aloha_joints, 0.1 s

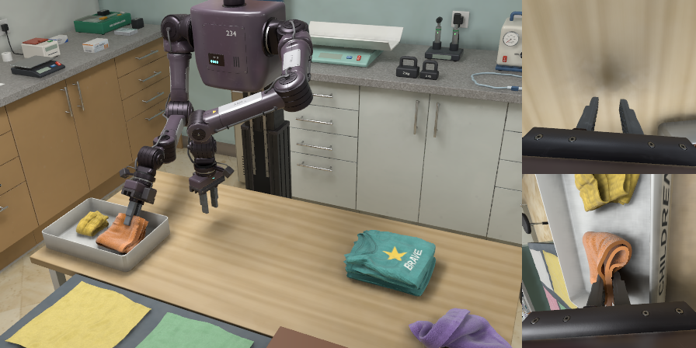R joints 11 -1 -26 82 23 -52 -87, 621 -82 54, 67 0 -75, -75 0 -67, 11. L joints 77 28 -102 91 -72 -12 53, 452 101 60, 0 0 -100, 99 -17 0, 32. Torso joints 821. Base. Camera 1689 1007 985, -76 -44 -47, -47 88 -5
[1.341, 0.486, -1.783, 1.591, -1.253, -0.213, 0.923, 0.29, 0.194, -0.024, -0.449, 1.439, 0.403, -0.912, -1.513, 0.10, 0.821, 0.000, 0.000, 0.000]

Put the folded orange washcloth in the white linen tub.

[1.341, 0.486, -1.783, 1.591, -1.253, -0.213, 0.922, 0.29, 0.199, -0.022, -0.455, 1.434, 0.410, -0.908, -1.514, 0.23, 0.821, 0.000, 0.000, 0.000]
